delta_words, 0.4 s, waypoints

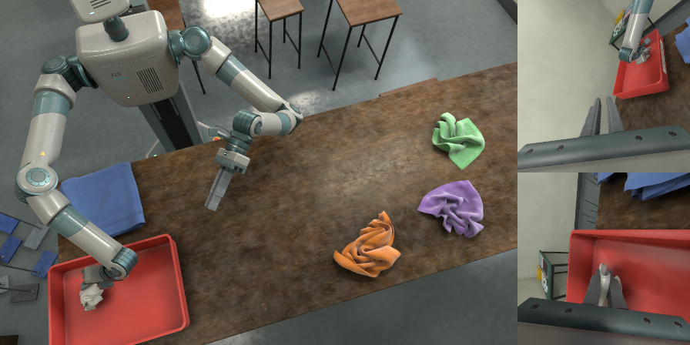R -639 1192 107, -72 66 -20, 64 75 18, 14. L -173 918 305, -42 33 -85, -51 69 52, 13. Base. Camera 1238, -4 91 40, 100 4 0

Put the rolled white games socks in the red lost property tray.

R right 12 down 11 away 4 tipaway 2 tipright 7 close 5 L right 1 B500500500
